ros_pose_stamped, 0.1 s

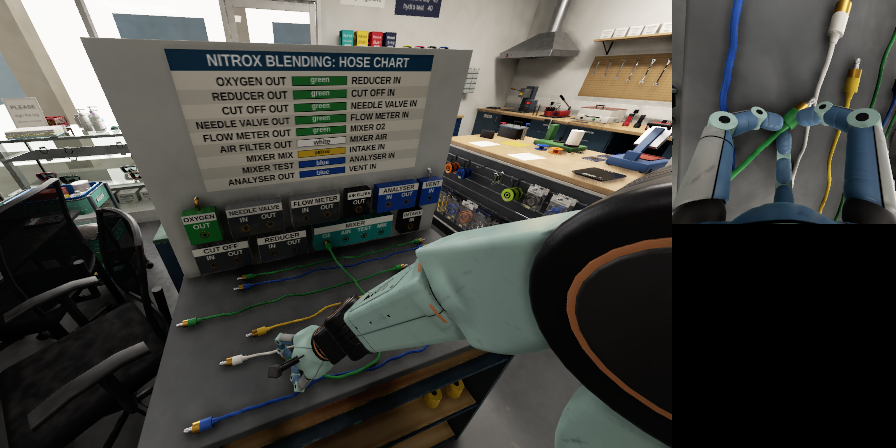R 387 182 7, 37 40 -84, 92 -27 28, 17, tips 0 -10 133, 20 12 133, -14 8 133. Base. Head -17 32. Camera 68 183 562, 81 -25 -52, -30 -95 0
pose: {position: {x: 0.3871, y: 0.1820, z: 0.0071}, orientation: {x: -0.746, y: -0.603, z: -0.279, w: 0.041}}
gripper: {position: 0.0173}
thumb: {thumb_x: 0.0000, thumb_y: -0.0100, thumb_z: 0.1332}
index: {index_x: 0.0204, index_y: 0.0120, index_z: 0.1327}
middle: {middle_x: -0.0142, middle_y: 0.0079, middle_z: 0.1328}
base: {forward: 0.0000, left: 0.0000, turn_left: 0.000}
head: {pan: -0.303, tilt: 0.553}

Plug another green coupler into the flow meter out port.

pose: {position: {x: 0.3873, y: 0.1822, z: 0.0058}, orientation: {x: -0.747, y: -0.603, z: -0.277, w: 0.040}}
gripper: {position: 0.0010}
thumb: {thumb_x: 0.0000, thumb_y: -0.0086, thumb_z: 0.1307}
index: {index_x: 0.0149, index_y: 0.0084, index_z: 0.1301}
middle: {middle_x: -0.0087, middle_y: 0.0049, middle_z: 0.1298}
base: {forward: -0.0001, left: 0.0000, turn_left: 0.000}
